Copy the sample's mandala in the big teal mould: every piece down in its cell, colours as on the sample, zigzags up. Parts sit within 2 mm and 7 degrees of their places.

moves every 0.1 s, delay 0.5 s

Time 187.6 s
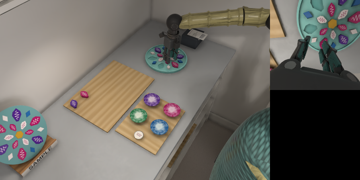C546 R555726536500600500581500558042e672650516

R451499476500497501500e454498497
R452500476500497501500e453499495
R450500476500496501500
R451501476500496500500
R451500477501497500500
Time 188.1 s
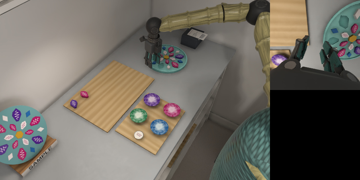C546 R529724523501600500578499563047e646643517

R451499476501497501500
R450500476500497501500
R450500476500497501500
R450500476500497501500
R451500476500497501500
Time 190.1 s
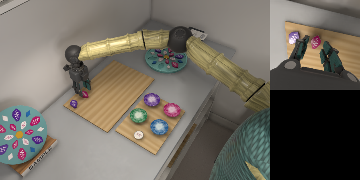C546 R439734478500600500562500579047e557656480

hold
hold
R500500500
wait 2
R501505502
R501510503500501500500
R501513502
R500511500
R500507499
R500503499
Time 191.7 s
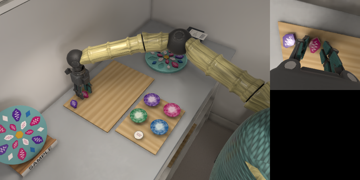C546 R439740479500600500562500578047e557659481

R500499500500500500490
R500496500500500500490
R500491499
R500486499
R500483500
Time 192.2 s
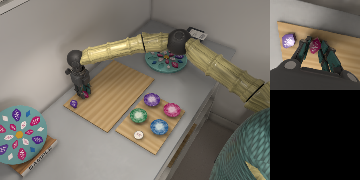C546 R439740479500600500562500578034e557659481

R500489500
R500496500
hold
hold
R501494500500498500500
R503488502500496500500
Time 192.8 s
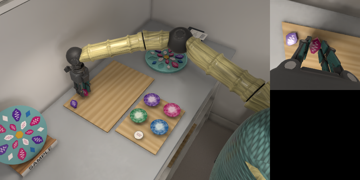C546 R439735479500600500562500578034e557657480

R511482509500494500500
R520480516500492500500
R530482525500492500500
R537487530500492500500
R541491533499492499500
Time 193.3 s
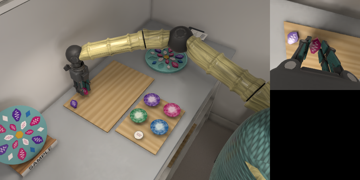C546 R439733479500600500561500579034e558656480

R543495533499492499500
R543498534500491499500
R543499534500491500500
R542500534499492500500
R543500535499492499500
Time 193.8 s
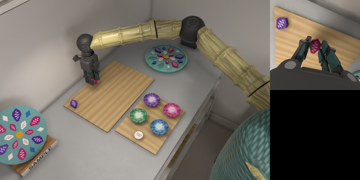C546 R453724491499600501549500587034e570649490

R542500534500492499500e540503518
R542499533500492500500e541504517
R542499533500491500500e540504515
R542499534500491499500
R542500534500492499500
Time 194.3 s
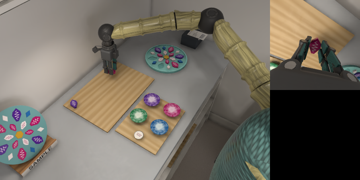C546 R476724510499600500534500594034e593647504

R542500534500492500500
R543499534500492500500
R542500533500492500500
R541503533500491499500
R541506533500491499500
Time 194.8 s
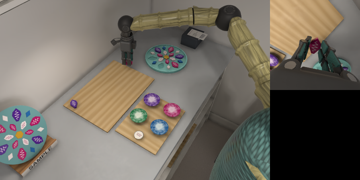C546 R501724531500600500518500598034e619649514

R537510530500492500500
R531515525500492500500
R522519517500493500500
R512520509501495500500
R505516503501497500500
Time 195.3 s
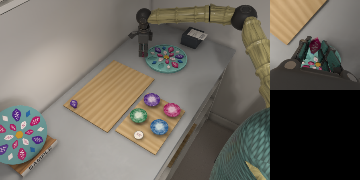C546 R521725548500600500503500600034e635651518

R501511500
hold
hold
R500499500
hold
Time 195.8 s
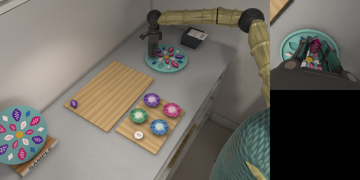C546 R533734558500600500491500600034e646656520

R500501499
R500505499
R500509499
R500509499
R500508499
R500506499e500506501
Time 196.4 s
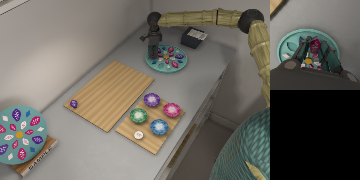C546 R534736558500600500490500600034e646657520

R499504499
hold
R500500500
hold
hold
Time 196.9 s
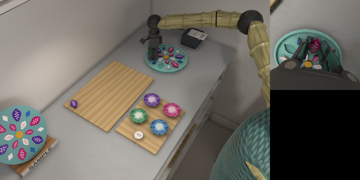C546 R534740558500600500490500600034e645658520

R500500499500500500510
R500500499500500500506
hold
hold
R499496500
R499491500
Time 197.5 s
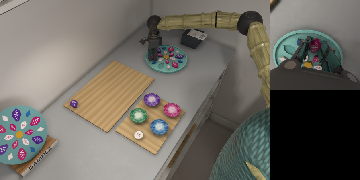C546 R534741558500600500490500600034e645660520

R497482498
R494473494
R485468487500497500500
R475470477500493499500
R466478469500488499507
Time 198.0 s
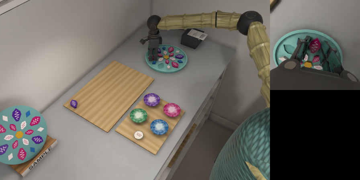C546 R534740558500600500490500600040e645659520

R461486466500483500500
R459492464500479500500
R459496464500478500500
R458499463500478500500e465502495
R459500463500479501500
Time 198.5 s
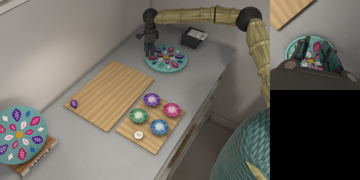C546 R526727551500600500483500599040e642654519

R459500464499479501500
R459500464499479500500
R459500464500479500500
R459500464500479501500
R459499464500479501500
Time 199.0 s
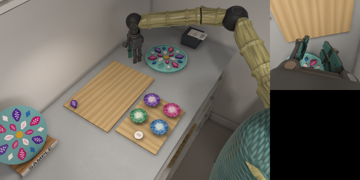C546 R504724531501600501447500585047e624651516

R459500464500479501500
R459500463500478500500
R459500463500478500500
R459499464500479501500
R459500464500479501500
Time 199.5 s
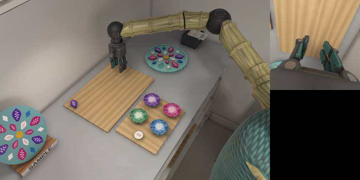C546 R482724512500600500419500558047e604652510

R459500464500479501500
R459501464500479501500
R459501464500479501500
R459503464500479501500
R461507466500479501500
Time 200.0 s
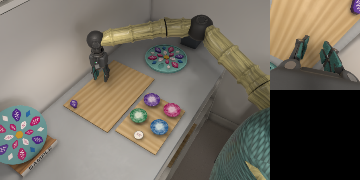C546 R460724492501600500402501521047e582654500

R466510469501479501500
R473514476501481501500
R482517484500484501500
R489517491500489500500
R496514497500494500500
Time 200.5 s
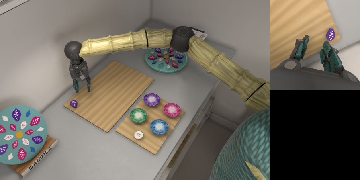C546 R439725472500600499402500481047e560658484

R499508499
R501503501
hold
hold
hold
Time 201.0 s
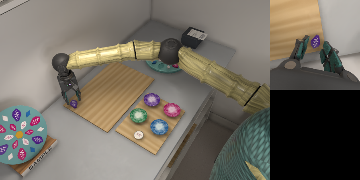C546 R428733462501600500411501454047e547665471

R499504500
R499510500500499500500
R499512500
R500511500
R500507500
R500504500
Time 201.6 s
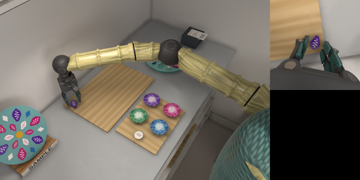C546 R428735462500600500412500453047e547666471

hold
R501500500501500500460
R501500500500500500460
R500500500500500500460
R500500500500500500466
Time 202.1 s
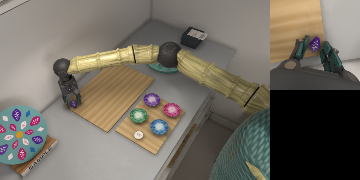C546 R427740462501600500412500453047e547669470

R500499500
R500496500
R500492500
R500486500
R500483500
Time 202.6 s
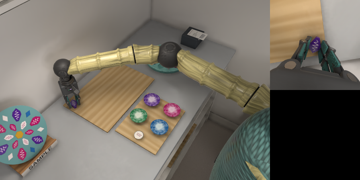C546 R428740462501600500412501453034e547669470

R500488500
hold
hold
R500495500500508500500
R503489501500516500500
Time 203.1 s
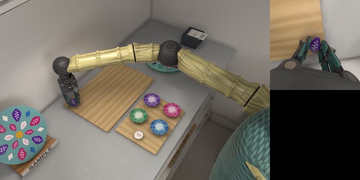C546 R428736463500600500412500453034e547668470

R509484505500525500500
R517482510500532500500
R527483517500535500500
R535485523500535500500
R540490526500535499500
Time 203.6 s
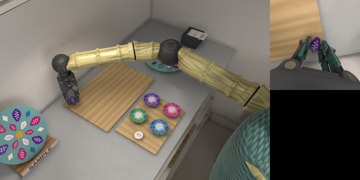C546 R428732463500600500407500463034e548665471

R542494526500536499500
R543498526499536499500
R543499527499535499500
R543500527500535499500
R542500527500535499500
